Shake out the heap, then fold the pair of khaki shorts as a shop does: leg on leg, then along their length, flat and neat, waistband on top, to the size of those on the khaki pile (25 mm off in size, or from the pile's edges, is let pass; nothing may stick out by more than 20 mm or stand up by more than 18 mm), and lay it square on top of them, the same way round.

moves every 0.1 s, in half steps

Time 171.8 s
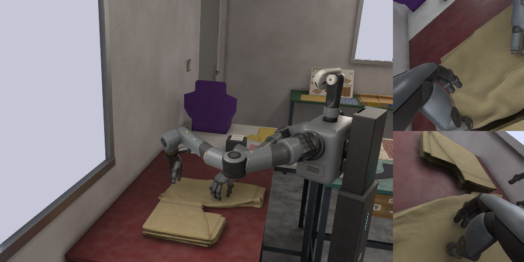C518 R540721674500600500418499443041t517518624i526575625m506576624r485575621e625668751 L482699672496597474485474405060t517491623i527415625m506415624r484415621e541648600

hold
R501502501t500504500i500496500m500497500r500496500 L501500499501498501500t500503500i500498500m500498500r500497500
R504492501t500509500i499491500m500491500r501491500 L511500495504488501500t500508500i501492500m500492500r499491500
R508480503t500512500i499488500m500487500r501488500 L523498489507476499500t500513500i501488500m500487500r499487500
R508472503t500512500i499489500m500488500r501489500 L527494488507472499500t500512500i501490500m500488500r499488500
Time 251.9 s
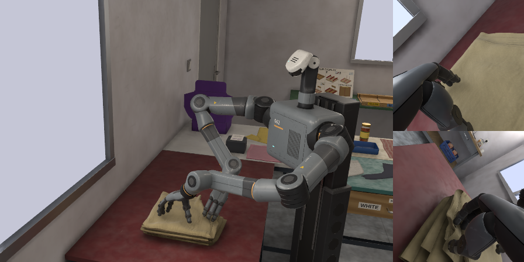C518 R524709609465594501472491404030t516524624i526569624m506570624r485570621e510616698 L486703598498600502582502443096t516513622i529398625m506393624r482393621e580639532

R497508500t502500500i500501501
R497506500
Rt503500500
hold
R499506501i500502500
hold
R499504501
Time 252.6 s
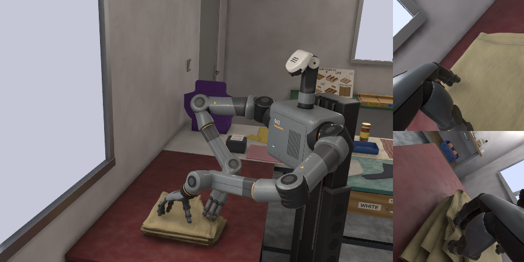C518 R524709609465594501472491404030t516523623i526570625m506570624r485570621e510616698 L486703598498600502582502443096t516513622i529398625m506393624r482393621e580639532

Rt503500500i500502500
hold
Rt503500501
hold
Rt501504500i500499500r500495500
Rt501507499i500496500m500498500r501494500
Rt501505499i500497500 L500504500
Rt501503499 L500512500
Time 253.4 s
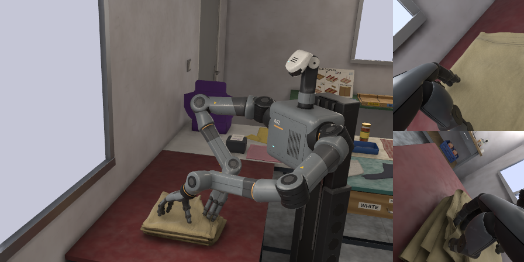C518 R524709609465594501472491404025t516527623i525569625m506569624r486565621e510616698 L486703598498600502582502443096t516513622i529398625m506393624r482393621e580640532

R499506501t501501500r500498500 L500516500
Rt501500500 L500516500
L499512499
R499506501t501500500
Rt501499500i500499500 L499502499
L500502500
R499508501
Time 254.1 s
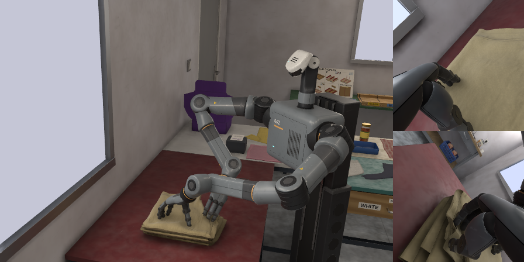C518 R524709609465594501473490404026t516526623i525568625m506568624r486563621e510616698 L486706598498600502582502443096t517513622i529398625m506393624r482393621e580641533

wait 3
L499502499
hold
L500502500
R500506503
hold
hold
L500502500t501500500
L500504500
hold
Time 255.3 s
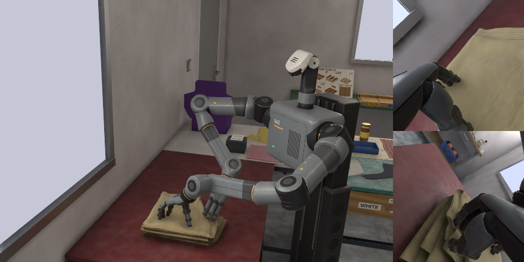C518 R524709609465594501473490404026t516526623i525568625m506568624r486563621e510616698 L486707598498600502582502443096t517513622i529398625m506393624r482393621e580642533

hold
R500508503 L499502499
hold
L500502500
hold
Lt500499500
L497502497
L499502496
L499502496
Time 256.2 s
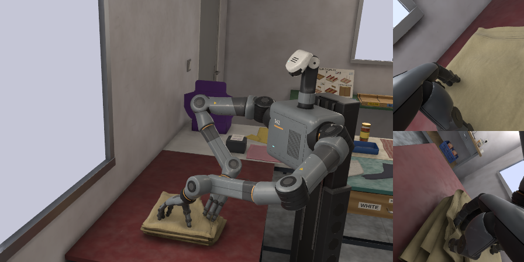C518 R524709609465594501473490404026t516526623i525568625m506568624r486563621e510616698 L486707598498600502582502443096t517513622i529398625m506393624r482393621e580642533

L497502494
L497502494m500500501
L497502494i501495499
L497502494
Rt501499501 L499502493m500501500
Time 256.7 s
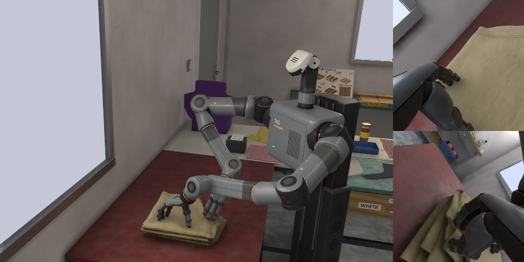C518 R524709609465594501473490404026t516526623i525568625m506568624r486563621e510616698 L486707597498600502582502443096t518512622i529395624m506392625r482393621e580641532

L499502493t499499500
L497502494t499498499
Lt499497500
Rt501499500 Lt499497501
Rr500499500 Lt499496501
